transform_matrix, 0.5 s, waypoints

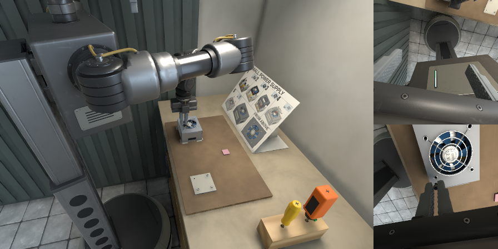R 395 -52 123, 0 0 -100, 94 -34 0, 8. L 270 59 592, 0 0 -100, -35 -94 0, 110. Base. Camera 1 -700 703, 42 66 -62, 85 -53 1
right matrix: 0.337 0.942 -0.001 0.395 0.942 -0.337 -0.001 -0.052 -0.002 -0.001 -1.000 0.123; gripper: 0.008
left matrix: 0.936 -0.352 -0.003 0.270 -0.352 -0.936 0.003 0.059 -0.004 -0.002 -1.000 0.592; gripper: 0.110
base: 0.000 0.000 0.000

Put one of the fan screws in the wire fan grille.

right matrix: 0.337 0.942 -0.001 0.396 0.942 -0.337 -0.002 -0.051 -0.002 0.000 -1.000 0.102; gripper: 0.005
base: 0.000 0.000 -0.001
